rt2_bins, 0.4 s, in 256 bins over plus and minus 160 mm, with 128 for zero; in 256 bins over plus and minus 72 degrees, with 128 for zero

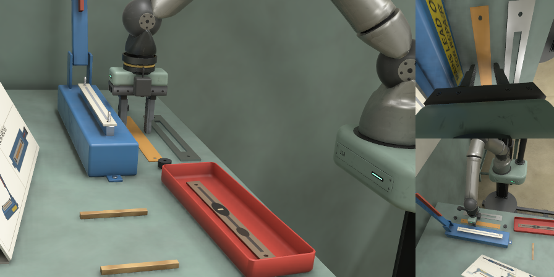R 596 -96 12, 0 0 -100, -100 -1 0, 41. Camera 916 1164 422, -34 -89 -31, -94 33 9

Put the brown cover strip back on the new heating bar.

0 128 128 127 128 128 127 167
